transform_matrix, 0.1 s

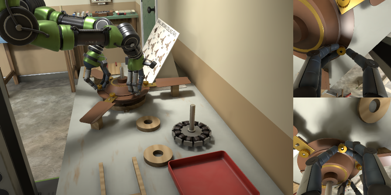R 475 -62 87, -4 -5 -100, -59 -80 7, 17, tips 0 -19 145, 12 15 147, -12 16 147. L 329 32 88, 5 2 -100, -92 -39 -5, 17, tips 0 18 145, 12 -16 146, -12 -17 146. Base. Camera 312 -995 526, 19 87 -45, 97 -23 -4
right matrix: 0.804 -0.594 -0.042 0.475 -0.595 -0.802 -0.051 -0.062 -0.003 0.066 -0.998 0.087; gripper: 0.017; thumb: 0.000 -0.019 0.145; index: 0.012 0.015 0.147; middle: -0.012 0.016 0.147
left matrix: 0.389 -0.920 0.049 0.329 -0.921 -0.389 0.018 0.032 0.002 -0.053 -0.999 0.088; gripper: 0.017; thumb: 0.000 0.018 0.145; index: 0.012 -0.016 0.146; middle: -0.012 -0.017 0.146
base: 0.000 0.000 0.000

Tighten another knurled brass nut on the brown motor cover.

right matrix: 1.000 -0.015 0.000 0.475 -0.015 -0.998 -0.059 -0.061 0.001 0.059 -0.998 0.094; gripper: 0.021; thumb: 0.000 -0.020 0.144; index: 0.012 0.017 0.146; middle: -0.012 0.018 0.146
left matrix: 0.839 -0.543 0.029 0.330 -0.544 -0.838 0.043 0.031 0.001 -0.052 -0.999 0.094; gripper: 0.019; index: 0.012 -0.017 0.146
